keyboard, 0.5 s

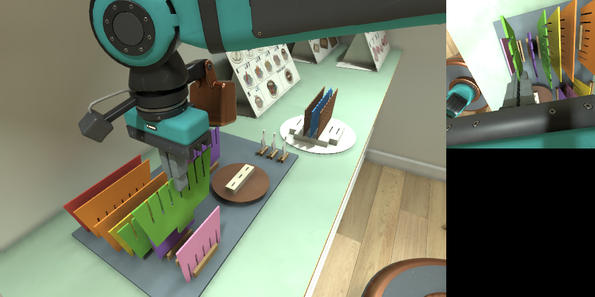R -83 269 305, 0 100 0, -83 0 56, 2. Camera 462, -3 57 82, 100 5 0

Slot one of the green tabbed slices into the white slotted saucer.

> d60 r33 w82 x2
